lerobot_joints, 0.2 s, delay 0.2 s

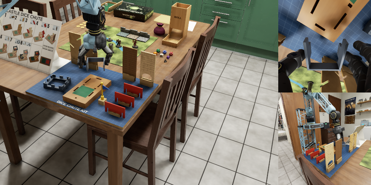R joints 40 49 31 100 -29 32 -110, 753 -180 124, 15 9 -98, -42 91 2, 88, tips 0 -56 176, 30 75 178, 0 56 181, -30 75 178. Torso joints 540. Base. Camera -424 -832 855, 78 27 -57, 35 -93 5
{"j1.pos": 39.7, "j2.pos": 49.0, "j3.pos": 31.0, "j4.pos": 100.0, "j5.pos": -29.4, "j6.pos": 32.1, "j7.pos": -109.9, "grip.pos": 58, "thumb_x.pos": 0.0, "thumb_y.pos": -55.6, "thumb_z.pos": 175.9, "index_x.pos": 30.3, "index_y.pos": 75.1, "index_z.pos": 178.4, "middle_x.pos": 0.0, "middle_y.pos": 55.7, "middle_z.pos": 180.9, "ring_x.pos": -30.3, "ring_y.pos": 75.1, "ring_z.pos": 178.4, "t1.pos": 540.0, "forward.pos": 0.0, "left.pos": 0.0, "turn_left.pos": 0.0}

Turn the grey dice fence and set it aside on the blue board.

{"j1.pos": 44.0, "j2.pos": 52.2, "j3.pos": 39.6, "j4.pos": 100.5, "j5.pos": -34.5, "j6.pos": 37.5, "j7.pos": -130.4, "grip.pos": 48, "thumb_x.pos": 0.0, "thumb_y.pos": -39.2, "thumb_z.pos": 174.6, "index_x.pos": 30.3, "index_y.pos": 75.0, "index_z.pos": 178.5, "middle_x.pos": 0.0, "middle_y.pos": 34.0, "middle_z.pos": 179.4, "ring_x.pos": -30.3, "ring_y.pos": 75.0, "ring_z.pos": 178.5, "t1.pos": 540.0, "forward.pos": -0.2, "left.pos": 0.0, "turn_left.pos": 0.0}
